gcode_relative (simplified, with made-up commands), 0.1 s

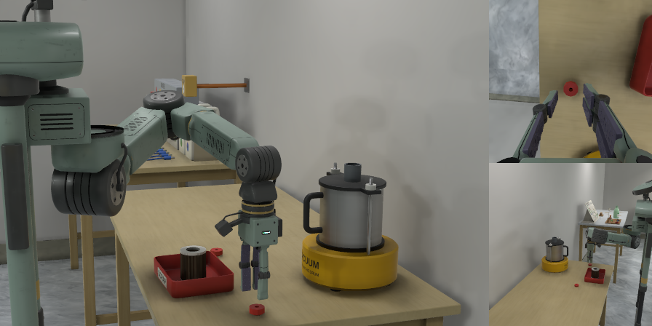R 540 -44 60, 0 0 -100, -10 99 0, 44. Base. Camera 153 -1314 557, 27 95 -19, 96 -27 0

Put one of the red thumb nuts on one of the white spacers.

G91 G1 X-0.1 Y-0.2 Z-5.2
